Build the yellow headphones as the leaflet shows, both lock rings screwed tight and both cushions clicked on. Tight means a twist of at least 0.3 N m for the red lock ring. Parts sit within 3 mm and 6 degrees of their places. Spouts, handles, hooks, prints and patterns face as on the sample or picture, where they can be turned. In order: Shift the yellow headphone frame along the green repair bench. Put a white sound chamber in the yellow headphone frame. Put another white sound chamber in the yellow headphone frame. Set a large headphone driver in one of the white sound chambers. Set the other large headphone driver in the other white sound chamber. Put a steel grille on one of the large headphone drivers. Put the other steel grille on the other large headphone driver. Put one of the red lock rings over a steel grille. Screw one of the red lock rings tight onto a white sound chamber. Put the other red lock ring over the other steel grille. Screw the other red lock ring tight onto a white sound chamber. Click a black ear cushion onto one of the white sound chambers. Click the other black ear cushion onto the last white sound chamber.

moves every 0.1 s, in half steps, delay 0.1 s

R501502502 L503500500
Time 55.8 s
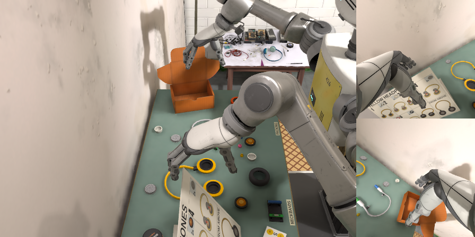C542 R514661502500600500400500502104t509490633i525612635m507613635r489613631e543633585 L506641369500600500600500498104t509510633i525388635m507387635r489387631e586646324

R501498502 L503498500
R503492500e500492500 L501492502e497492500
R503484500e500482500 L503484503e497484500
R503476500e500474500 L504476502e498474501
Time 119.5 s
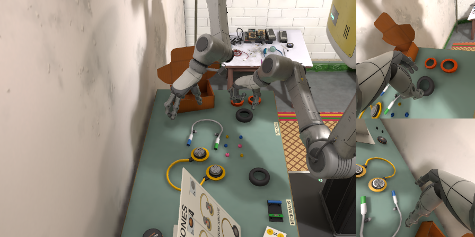C542 R500696474500600500415500447104t509490633i525611635m507612635r489544571e533608568 L555705506499600499569500428055t513485634i525413635m506414635r489457570e592680406

R567540440501488502500e496540457 L548514577502540499500t500502500i500499500r500500501
R565538444500488500500 L541514562502532499500i500500501
R556532452500490500500 L527516542503522500500
R546526462500492500500 L515516524503512500500
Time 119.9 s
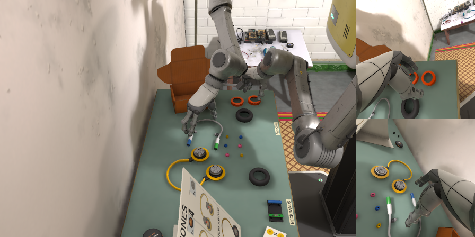C542 R512703464500600500419500441104t509490633i525611635m507612635r489544571e533617559 L563708519500600499551499414059t513487633i525412635m506412635r489457572e587678414

R530516473500494500500 L506510511
R522512482 L503504503502502499500
hold
R503504497 L502502499
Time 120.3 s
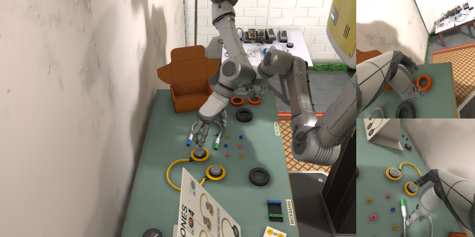C542 R518706458500600500421500438104t509490633i525611635m507612635r489544571e533621555 L564709521500600500548500412058t513487634i525412636m506412635r489457572e586678414

hold
hold
hold
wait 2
L503514500
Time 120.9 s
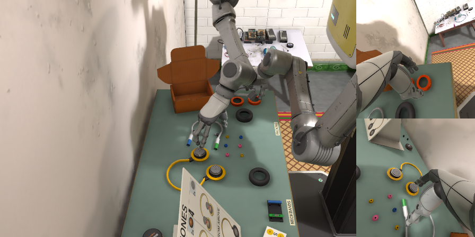C542 R518706458500600500421500438104t509490633i525611635m507612635r489544571e533621555 L564709521500600500548500412058t513487634i525412636m506412635r489457572e587678414

L504528499
L503538497
L502540499
L502532499
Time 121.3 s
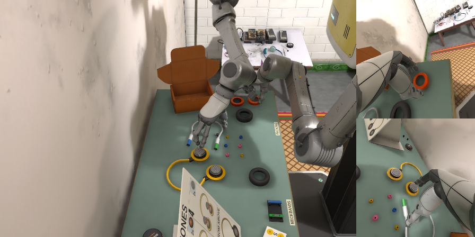C542 R518706458500600500421500438104t509490633i525611635m507612635r489544571e533621555 L565716521500600500548500412058t513487634i525412636m506412635r489457571e589679413

L502522499t500498501i500502500m500502500
L503510500500502500500t501495501i500505500m500505500
L502506499500504500500t501495500
L502506499500504500500i500505500m500505500
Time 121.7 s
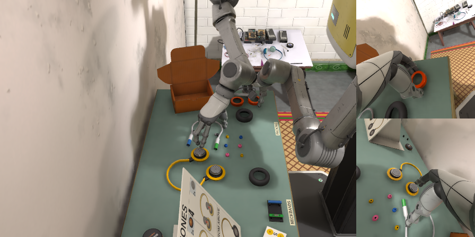C542 R518706458500600500421500438104t509490633i525611635m507612635r489544571e533621555 L565718521500600500546500411054t513486634i525414636m506416635r489457572e589679413

Li500505500m500505500
Lt501495500m500505500
R503500500 Lt500500501i500505500m501500500
Lt500501500i500506500m500499500
L503504497i500506500
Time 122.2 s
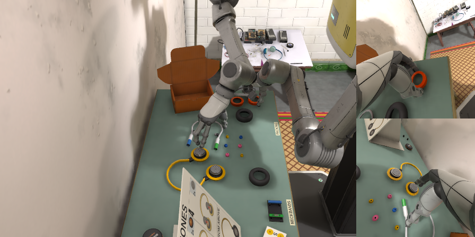C542 R518706458500600500421500438104t509490633i525611635m507612635r489544571e533621555 L564718521500600500546501411049t513483634i525417636m507419636r489457571e588679413

L503498497t500497499i500502499m500502499
L503488497t501490499i500505499m500505499r500500498
L503466495t501484498i499506498m500507498r500500497
L504450483t501484498i499508499r500500497e481494490
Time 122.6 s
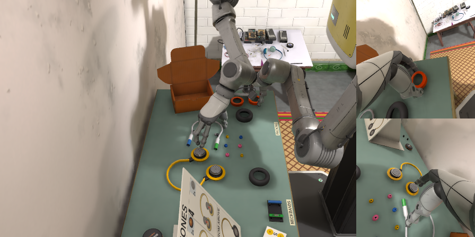C542 R518706458500600500421500438104t509490633i525611635m507612635r489544571e533621555 L565716521500600500546500411047t513483634i526419636m507420635r489457570e588678412

L510452453498504501500t501485498m500507499r500500497
L518462421498506501500t501485498i499508499r500500497
L523480401500506500500t501485498r500500497
L523494393499506498500t501485498r500499497
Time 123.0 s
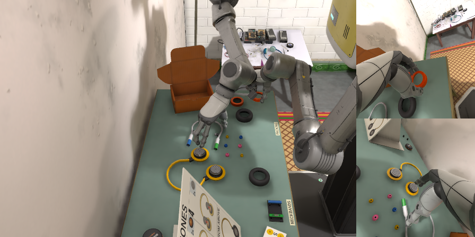C542 R518706458500600500421500438104t509490633i525611635m507612635r489544571e533621556 L568706506499600500543501410046t513482634i526419636m507420635r489457566e587677398

L521502390499504498500t501485498r500499497
L515502389t501485498m500507498r500499497e523470386
L508504390t500485498r500499497
L504504391499496498500t500485498
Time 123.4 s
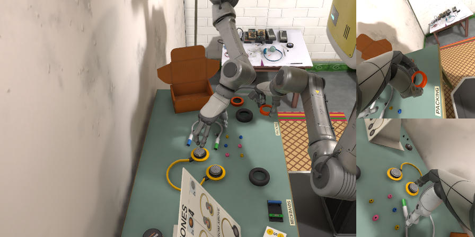C542 R518706458500600500421500438104t509490633i525611635m507612635r489544571e533621556 L570706485500600500541501409046t513482634i526419636m507421635r489455562e592671374

L495504390499492498500t500485498r500499499
L489502392498488501500t500485498r500498499
L478502394498484501500t500485498
L466502399500480500500t500485498e529438419
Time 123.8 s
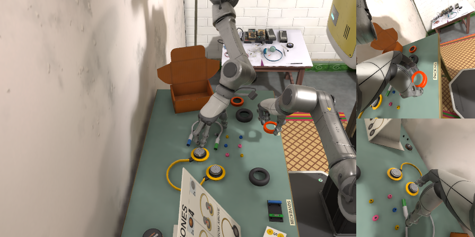C542 R518706458500600500421500438104t509490633i525611635m507612635r489544571e533621556 L567706459500600500549500413046t513482634i526419636m507421635r489453560e602660352

L454502403500474500500t500485498e524440431
L444504409497470500500t500485498e523452450
L431502419497464500500t500485498e519466466
L422502430500460500500t500485498e512482483
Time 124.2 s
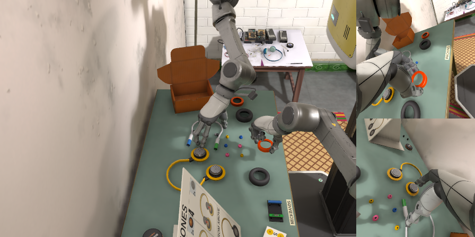C542 R518706458500600500421500438104t509490633i525611635m507612635r489544571e533621556 L555706439501600500567500426046t513482634i526419636m507421635r489453560e606649340

L414502439498456501500t500485498e502498499
L407502450498452501500t500485498e492514512
L402502459498450501500t500485498e482526525
L404504468498452501500t500485498e474534534
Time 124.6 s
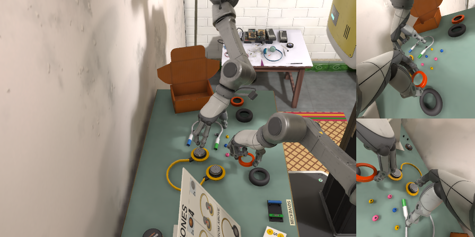C542 R518706458500600500421500438104t509490633i525611635m507612635r489544571e533621555 L534706427501600501588500453046t513482634i526419636m507421635r489453560e605650342

L414504474497458503500t500485498e472534538
L429506480497464503500t500485498e475530536
L451510488498474501500t500485498
L472512494498484501500t500485498
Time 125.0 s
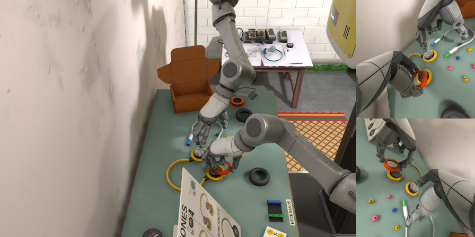C542 R518706458500600500421500438104t509490633i525611635m507612635r489544571e533621555 L520707422501600500597499476046t513482634i526419636m507421635r489453560e600656348

L489510499t500485498
Lt500485498
Lt500485498
Lt500485498
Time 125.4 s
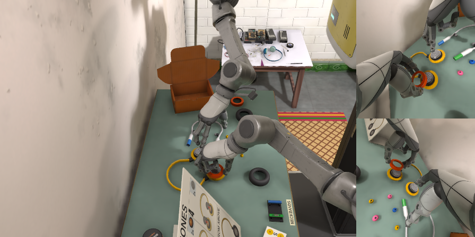C542 R518706458500600500421500438104t509490633i525611635m507612635r489544571e533621555 L517709422500600500598500480046t513482634i526419636m507421635r489453560e599657350

Lt499485498
L501500502t499485498
Lt499485498
Lt499485498
Lt499485498
Lt499485498
Lt499485498
Lt499485498
Lt499485498
L503500503t499485497
Lt499485497
Lt499485497m500507497
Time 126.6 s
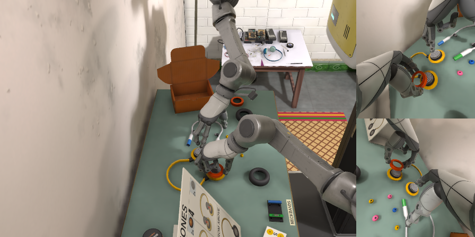C542 R518706458500600500421500438104t509490633i525611635m507612635r489544571e533621555 L517708422500600500598500480046t513482634i526419636m507421635r489453560e599657350

Lt499485498
Lt499485498
R501506502 L502504509t499485498
R500516500500498500500 L502508524t499485498
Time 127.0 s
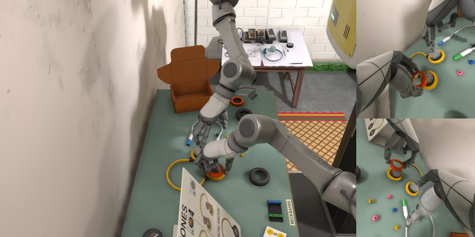C542 R518707458500600500421500438104t509490633i525611635m507612635r489544571e533621555 L517709423500600499598500480046t513482634i526419635m507421634r489453560e599658350

R500522500 L503514529501500502500t499485498
R503524500e503510497 L504522520t499485498
R503524500e502508496 L503526510t499485498i500507499m500506499
R503520500 L503524503t499484498
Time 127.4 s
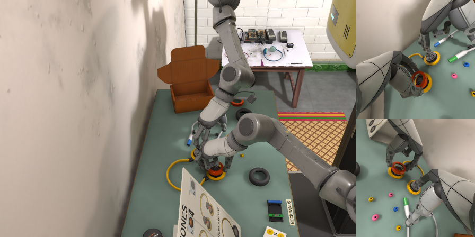C542 R518711458500600500422500437104t509490633i525611635m507612635r489544571e534624554 L517713427500600500598500480046t513482634i526420635m507421634r489453560e599661354

R501518502 L503516500t499485497
R501518502 L503508500t499485497i499507499m500507498
R503520503m500500501 Lt499485497
Lt499485498
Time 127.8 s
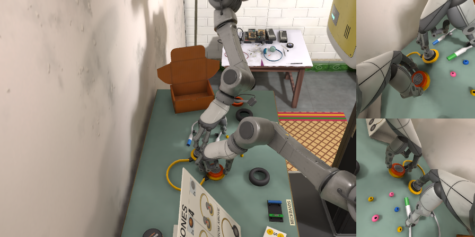C542 R518712458497600499422497437104t509490633i525611635m507613634r489544571e535626555 L518714427499600500598501480046t513482634i526419636m507421635r489453560e600662355

Rm500500502 Lt499485498
Ri500502499 Lt499485498
Rm500500503 Lt499485498
Ri500503499 L500502500500506500500t500477495i498511498m500511497r500501501
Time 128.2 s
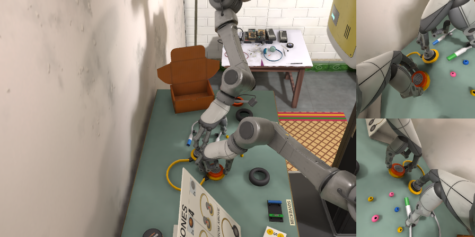C542 R518712458497600498422496437104t509490633i525610636m507612635r489544571e536627555 L518714427499600500598501480046t513482634i526419636m507421635r489453560e600662355

L498502501500520500500t501469492i498516497m499515495
Rm500501502 L498502501500540500500t501468492
Ri500501500 L500502503500560500500t501467491i498517496m500516495r500500499
L501500504499578498500t501467491m500515495
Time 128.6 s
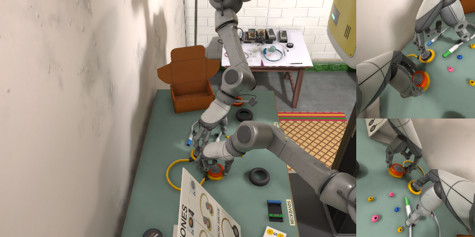C542 R518712458496600498422496438104t509490633i525613635m507614635r489544571e536627555 L517715427499600500589501454044t513481634i526420635m506422635r489454561e595654348

L501500504500592497500t501467491e397376440
L501500504502594499500t501467491i498516497
Rm500494502 L500500503502588499500t501466491
Rm500492502 L501500502502582499500t501466491
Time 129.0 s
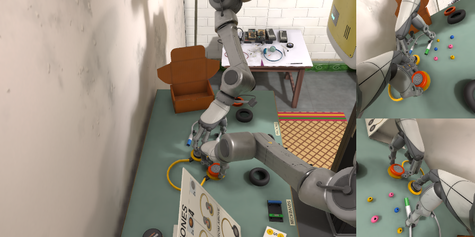C542 R517713458496600498422496438104t509490633i525612635m507619635r489544571e536627555 L518715428499600500540500408044t513482634i526421635m506422634r489454560e571627340

Rm500491502 L501500502500572497500t501466491
Rm500489502 L499502498499564498500t501466491e388398553
Rm500488503 L499502498497564497500t501467491e434462546
Rm500487503 L503500500497576497500t500467491i498517496
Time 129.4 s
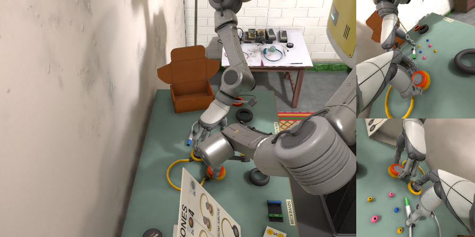C542 R517713458497600498422496437104t509490633i525612635m507618634r489544571e536627555 L517715428498600500483500401044t513481634i526420636m506422635r489454560e550608348

Rm500487503 L508500504500592497500t500467491
Rm500486503 L508502504499600498500t500467491
Rm500486503 L505500503497602497500t500467491e449516570
Rm499486503 L504500502496600498500t500467491
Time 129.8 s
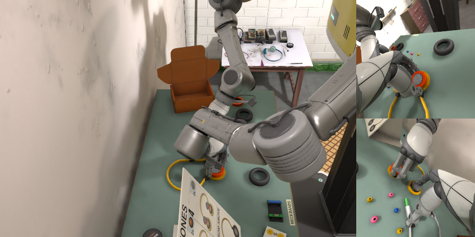C542 R517713457496600498422496437104t509489633i525612635m507616635r489544571e536627555 L518714428499600501428500431044t513481634i526420636m506422635r489454560e542614360

Rm499485502 L504500499497598500500t500467491e453502572
L503500497498590501500t500467491
Rm499485502 L503502497497580500500t500467491
L503500500497560500500t500467491e477496545
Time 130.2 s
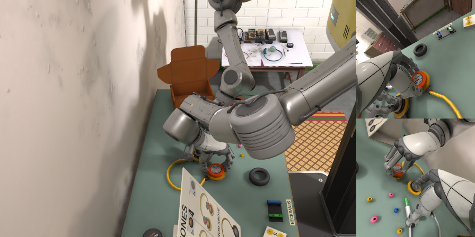C542 R517712458496600498422496437104t509489633i525612635m507612635r489544571e536627555 L518715428500600501400500492044t513482634i526420636m506422635r489454560e534615373

L502500499498540501500t500473493i498513497m500512496
Rm500491503 L500500497498520501500t500489499i499505500m500505499
L502500499500502500500t500501500i500499500m500499500
Rm500494503
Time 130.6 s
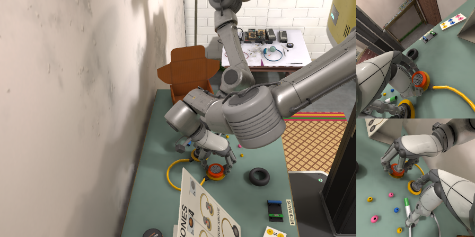C542 R517712458496600498422496437104t509489633i525612635m507608635r489544571e536627555 L519714428500600500400500510047t513483634i526420636m506421635r489454560e532614377

Rm500495503 L499502498500496500500i500499500m500499500
Rm500496502 L499502498498488501500t500499500i500499500m500499500
Rm500497502 L500502500498474501500t500501500i500497500m500498500
Rm500498502 L499502498500454500500t499504500i500494500m500493500r500501503
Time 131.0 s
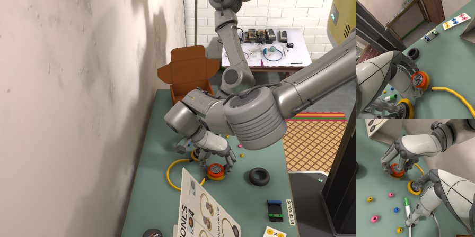C542 R517712458496600498422496437104t509490633i525612635m507609636r489544571e536627555 L518714428500600499400500499050t513485634i526418636m506419635r489454560e533614375

Rm500498502 L499502498502436499500m500493500r500501506e521498457
Rm500499502 L499502498503418500500t500501500i499497500r500501507
Rm500500502 L497500500501404502500m501499500r500501506e541494430
Rm500501502 L500502497500398500500r500501505
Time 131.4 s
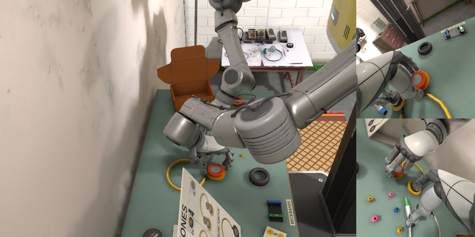C542 R517712458496600498422496438104t509490633i525612635m507609636r489544571e536627555 L518714428500600499422499437058t512487634i526413636m507412635r489456568e539614364

L500502497503396500500t500499500e553482423
Rm500501501 L502502499503398500500r500501502
L500502497501400502500
Rm501497501 L502502499501412502500e540484454
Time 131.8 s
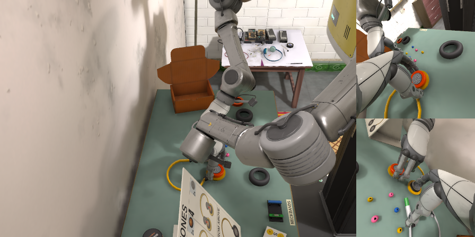C542 R517712458496600498422496438104t509490633i525612635m507616635r489544571e536627555 L517715427500600498478498402058t513486634i525413636m507413635r489457571e549610350

Rm500495502 L505500503504426502500e566528451
Rm500493502 L506500508504432502500e600582449
L507502505503426503500e626618459
Rm500492502 L501500502503414503500e641634480
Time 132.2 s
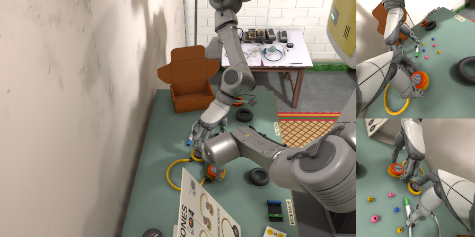C542 R517713458496600498422496438104t509490633i525612635m507616635r489544571e536627555 L518715428501600499532499405058t513486634i525413636m507413635r489457571e567624340

Rm500491502 L500500500501410504500
Rm500491502 L500502497500416503500
Rm500490502 L500502497500434503500t501497500i500503500m500503500
L499502498500456503500t501495500i500505500m500505500
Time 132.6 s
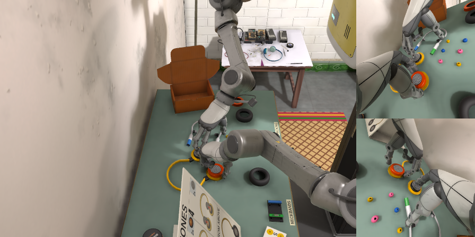C542 R517712458497600498422496438104t509489633i525612635m507616635r489544571e536627555 L518714427501600501579499439056t513486634i525413636m507413635r489457571e590647344

Rm500489502 L500502500500476503500i500505500m500505500
Rm500489503 L501502502500490503500t501496500i500506500m500505500
Rm500489503 L501502502t501496500i500501500m499500500
Rm500488503 L501502502498500501500t500494499i500504499m500502499
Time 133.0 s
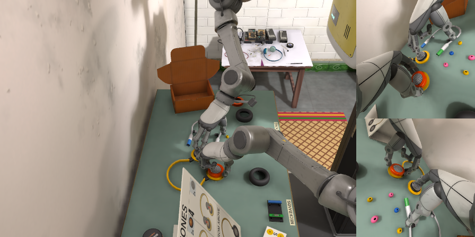C542 R517712458496600498422496437104t509489633i525612635m507615635r489544571e536627555 L518714427500600501585500448049t513482634i526417636m507417635r489457571e594652346

Lt501482497i499509498m500508498r500499497
Lt502471493i498515497m500514496r500500497
Rm500487502 L501502502500508500500t502469492i498516497m499514496r500500497
L501502502500520500500t503468492i498518497m499515496r500500497
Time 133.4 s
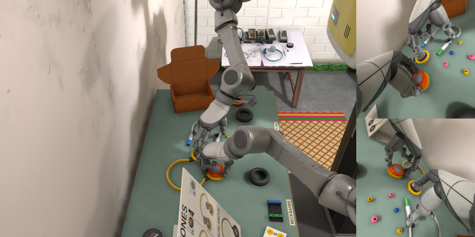C542 R517712457496600498422496437104t509489633i525612635m507613635r489544571e536627555 L518714427500600500583500444045t514480634i526418635m506419635r489456568e594651346

L501502502500538500500t503469492r500500497
L501502502500560500500t502469491r500500497
Rm500490503 L501504502500576500500t502468491r500499497
L501504502502584499500t502468491r500499497
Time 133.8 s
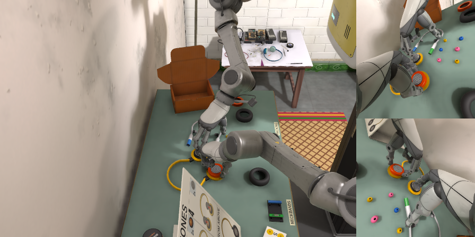C542 R517712458496600498422496438104t509489633i525612635m506611635r489544571e536627555 L518714427499600500555500417045t513481634i525419636m506420635r489456564e580636340

L501504502500584497500t502468491r500499497
L500502500500576497500t502467491i499516496r500499498
Rm501492503 L499502496499570498500t502467491e389400547
L499502496497572500500t502467491i498516496r500498499e435464543
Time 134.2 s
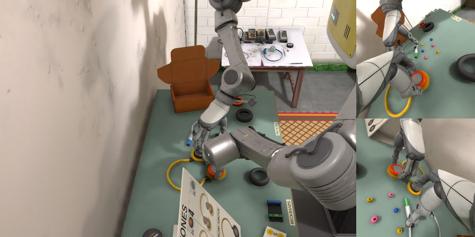C542 R517712458496600498422496438104t509489633i525612635m507611635r489544571e536627555 L518715427499600500501500400045t514480634i527419635m506420635r489455561e554611345

Rm501492503 L502502499497584497500t502469492
Rm500492502 L503502500499596496500t502469492
Rm500492502 L501502502500602497500t502469491i498518496
Rm500493502 L501504502499602498500t501469491
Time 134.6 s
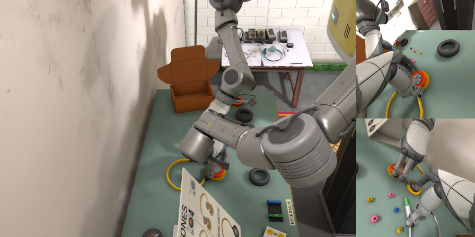C542 R517712458496600498422496438104t509490633i525612635m507611636r489544571e536627555 L518714427499600501438500421045t514480634i526418635m506419635r489453560e545614356

L501502502499602498500t501469491e447510577
Rm500494502 L501502502496598498500t501469491
L500502500496590498500t501469491m501515495
L502502499497576500500t501469491e468496555
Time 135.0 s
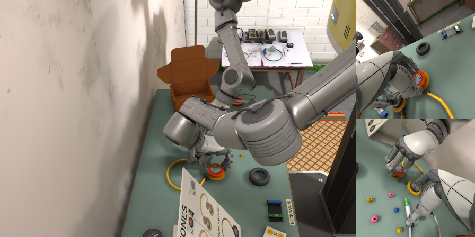C542 R517712458496600498422496438104t509490633i525612635m507611636r489544571e536627555 L518714427500600501402500482045t514480634i526419635m506419635r489453560e536616371

Rm500495501 L502502499498556501500t501469491
L500502500497534500500t500479496i498511498m500510497
Lt500495500i500502500m500502500
L502504499500500500500t500501500i500499500m499500500
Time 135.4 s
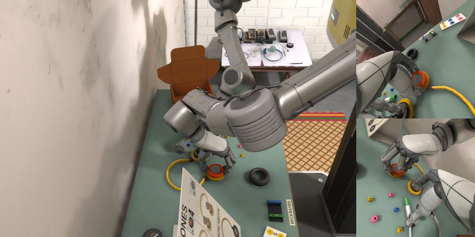C542 R517712458496600498422496438104t509490633i525612635m507612635r489544571e536627555 L518714427500600500400500510047t513481634i526418636m507419635r489453560e533615376

L500502500500496500500m500499500
L500502500500494500500i500499500m500499500
Rm500495502 L501502502500484500500t500500499i500499500m500499500
L503502500500468500500t500503500i500496500m500497500
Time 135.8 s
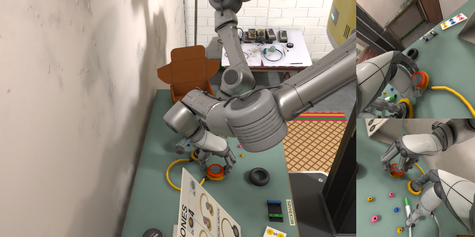C542 R517712458496600498422496438104t509490633i525612635m507612635r489544571e536627555 L518714427500600500400500504050t513482634i526416636m507417635r489453560e534615375

Rm500495503 L502502499500448500500t499506500i500494500m500494500r500502504
L502502499500430500500i499496500m500496500r500503507e524498454
L500502500500414500500t500502500i499499500r500503507
L500502500503402500500t500499500r500501506
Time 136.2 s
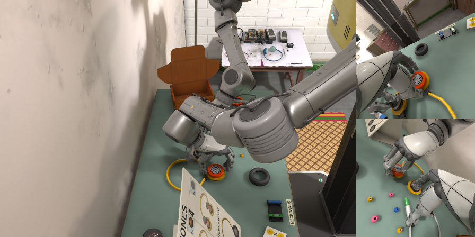C542 R517712458496600498422496438104t509490633i525612635m507612636r489544571e536627555 L518715427500600499410499456060t512488634i526411636m507412635r489456567e539616366

Rm500495502 L502502499503398500500i500501500e553490423
L500502497501396502500r500500503
L499502498501398502500
L502502499501402502500e544476443
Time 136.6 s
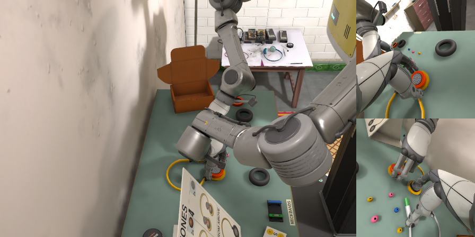C542 R517712458496600498422496438104t509490633i525612635m507612636r489544571e536627555 L518715427500600498466499406058t513486634i526412636m507412635r489456571e549613351

Rm500496502 L503500500503412500500e553500448
L505500506506424501500e589556448
L505502506504424502500e621604455
L504502502501412504500
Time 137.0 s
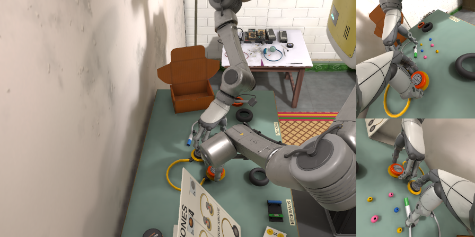C542 R517712458496600498422496438104t509490633i525612635m507613636r489544571e536627555 L518715428502600500526499403058t513486634i526412636m507412635r489456571e566623341

L502500499501406504500
Rm500496501 L499500498501412504500
L499502498500426503500t500497500i500502500m500502500
L499502498500448503500t501495500i500505500m500505500
